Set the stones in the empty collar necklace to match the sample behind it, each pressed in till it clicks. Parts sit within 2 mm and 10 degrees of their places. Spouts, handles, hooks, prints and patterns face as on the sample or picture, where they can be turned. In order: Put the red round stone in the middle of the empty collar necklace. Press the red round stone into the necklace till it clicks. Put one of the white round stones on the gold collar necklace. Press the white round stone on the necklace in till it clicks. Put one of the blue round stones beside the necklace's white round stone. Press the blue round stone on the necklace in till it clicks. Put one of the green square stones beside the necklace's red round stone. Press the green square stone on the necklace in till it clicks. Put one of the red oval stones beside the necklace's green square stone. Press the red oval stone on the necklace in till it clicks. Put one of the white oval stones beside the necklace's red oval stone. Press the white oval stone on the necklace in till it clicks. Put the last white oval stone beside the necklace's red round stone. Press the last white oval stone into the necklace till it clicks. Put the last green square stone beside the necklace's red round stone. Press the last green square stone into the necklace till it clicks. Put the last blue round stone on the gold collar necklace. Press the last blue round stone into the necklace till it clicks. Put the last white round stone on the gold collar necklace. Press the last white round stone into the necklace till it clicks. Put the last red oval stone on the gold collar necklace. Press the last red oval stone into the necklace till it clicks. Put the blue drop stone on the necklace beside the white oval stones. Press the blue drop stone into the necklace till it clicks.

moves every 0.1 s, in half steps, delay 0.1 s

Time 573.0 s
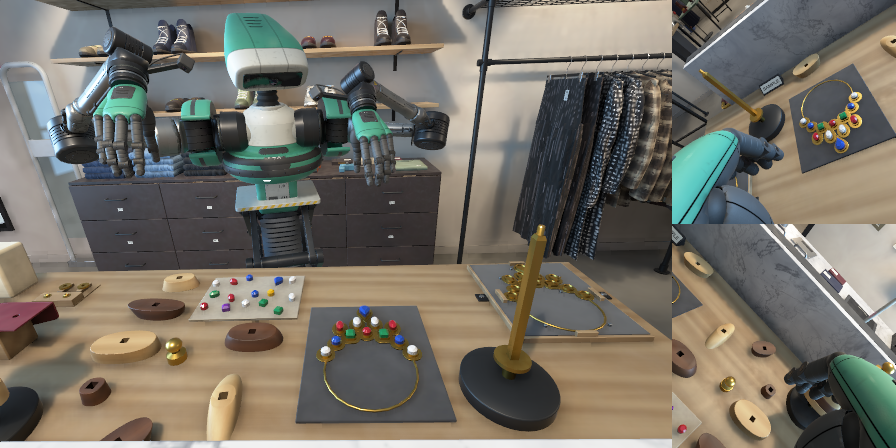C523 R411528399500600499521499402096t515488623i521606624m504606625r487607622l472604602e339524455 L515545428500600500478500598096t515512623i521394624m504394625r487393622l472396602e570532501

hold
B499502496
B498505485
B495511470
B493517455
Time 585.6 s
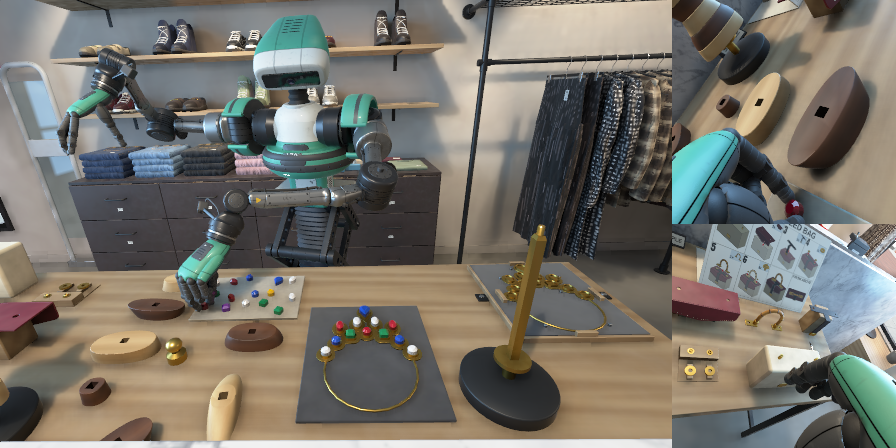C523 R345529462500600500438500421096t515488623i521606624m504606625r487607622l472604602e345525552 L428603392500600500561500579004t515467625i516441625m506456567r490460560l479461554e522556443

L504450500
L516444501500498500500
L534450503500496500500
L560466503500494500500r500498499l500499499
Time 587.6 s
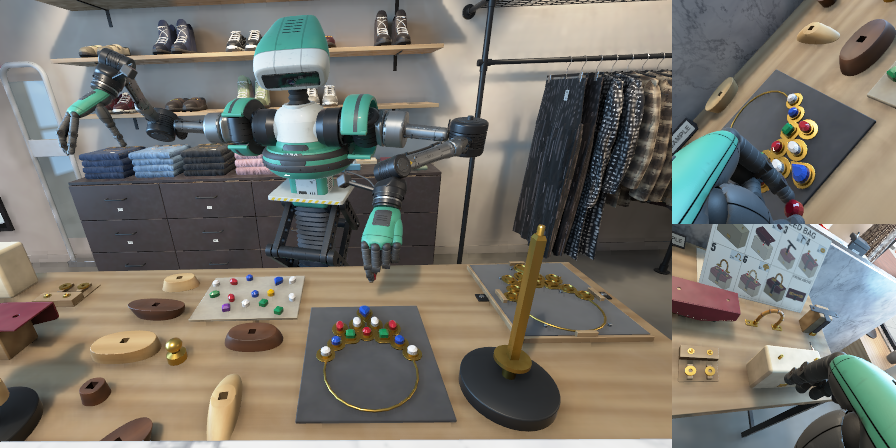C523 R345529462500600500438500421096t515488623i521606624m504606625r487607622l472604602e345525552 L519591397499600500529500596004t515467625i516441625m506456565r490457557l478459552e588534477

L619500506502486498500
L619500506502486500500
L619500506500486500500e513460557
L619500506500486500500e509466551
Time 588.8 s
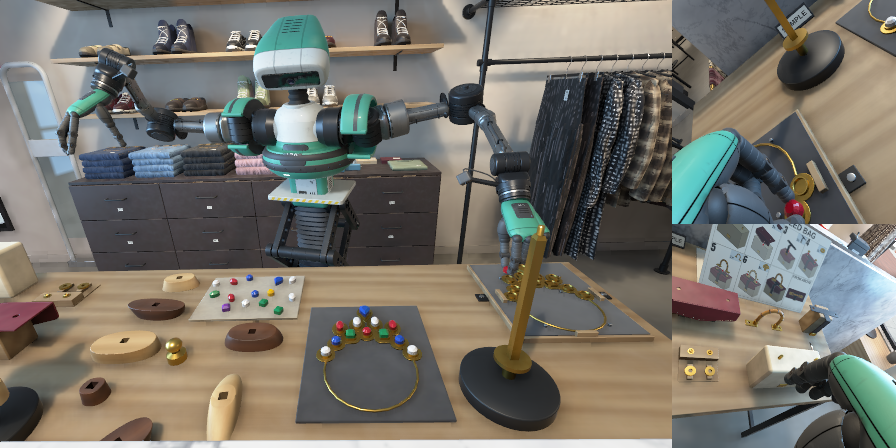C523 R345529462500600500438500421096t515488623i521606624m504606625r487607622l472604602e345525552 L592591401500600500501500600004t515467625i516441625m506456565r490457557l478459552e594514504

L575510503500492498500
L548512502500494498500
L524510502
L508504499500498500500
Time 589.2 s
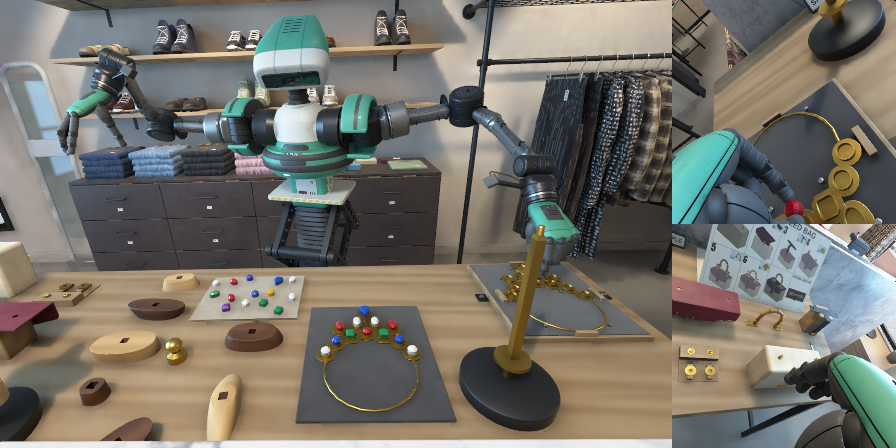C523 R346529462500600500438500421096t515488623i521606624m504606625r487607622l472604602e345525552 L605593402500600500496500600004t515467625i516441625m506456565r490457557l478459552e595516504

L502502500
hold
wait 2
L502504504
L507510507
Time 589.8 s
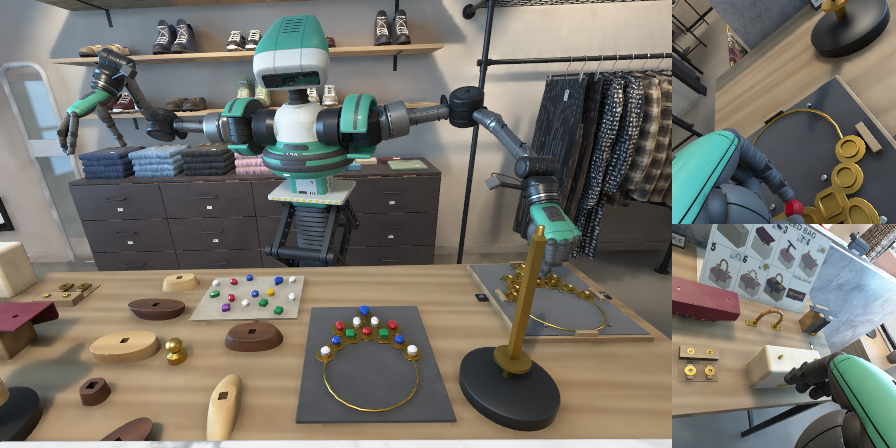C523 R345529462500600500438500421096t515488623i521606624m504606625r487607622l472604602e345525552 L606593402500600500495500600004t515467625i516441625m506456565r490457557l478459552e595516504

L507516507
L505520506
L502520502
L502518502
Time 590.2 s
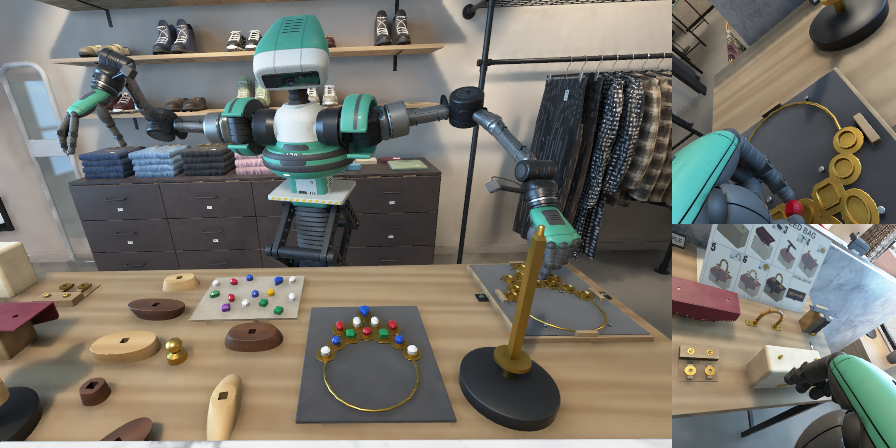C523 R345529462500600500438500421096t515488623i521606624m504606625r487607622l472604602e345525552 L607596403500600500496500600004t515467625i516441625m506456565r490457557l478459552e595517504

L500514500
L500510500t500494498i501506498
Lt500498499i500502499
Lt500501500i500499500
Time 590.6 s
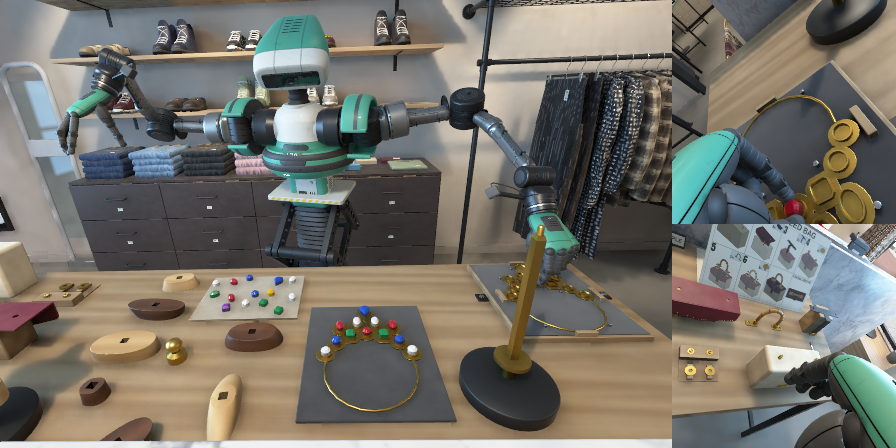C523 R345529462500600500438500421096t515488623i521606624m504606625r487607622l472604602e345525552 L607599403500600500495500600004t515467625i516441625m506456565r490457557l478459552e595517503

Lt500501500i500498500
Lt500502500i500498500
Lt500502500i499497500
L500502500t500504500i499496500
hold
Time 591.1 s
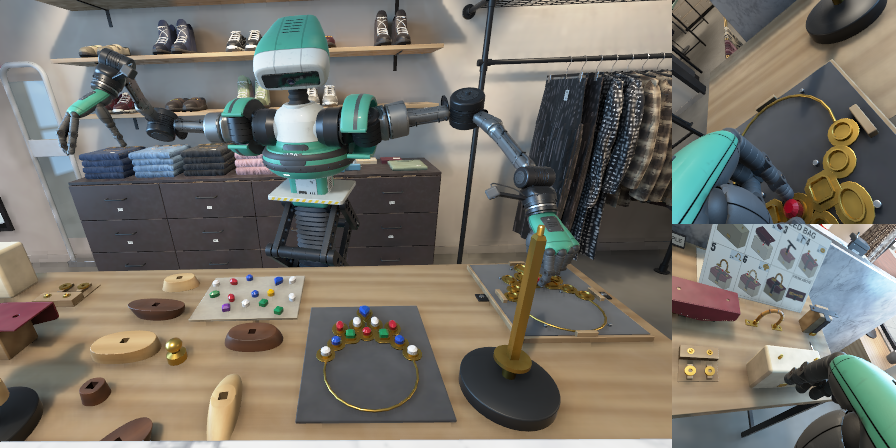C523 R345529462500600500438500421096t515488623i521606624m504606625r487607622l472604602e345525552 L607599403500600500495500600007t515469624i515438625m506456565r490457557l478459552e595517503

Lt500504500i500499500
hold
Lt500503501
hold
Lt501503501
L500500500
L500492500
L500484502t500497500i500503500m500501510r500502509l501502508
